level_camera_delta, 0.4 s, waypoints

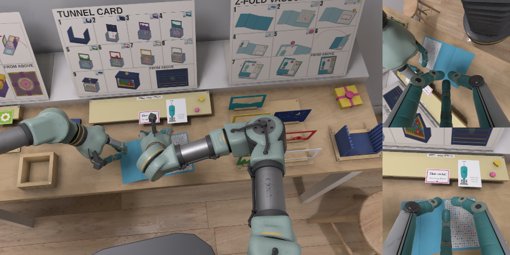R -107 1003 394, -7 79 61, 91 30 -28, 22, tips 0 -19 147, 17 9 147, -17 9 147. L -216 960 327, 53 85 0, -42 26 -87, 9, tips 0 12 146, 11 -6 147, -11 -6 146. Base. Camera 1081, 0 92 39, 100 0 0

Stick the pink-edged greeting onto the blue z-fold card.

R492520521533504505499t500500501i500500500m500500500 L500500500500500500501i500501500m500500500 B500500500
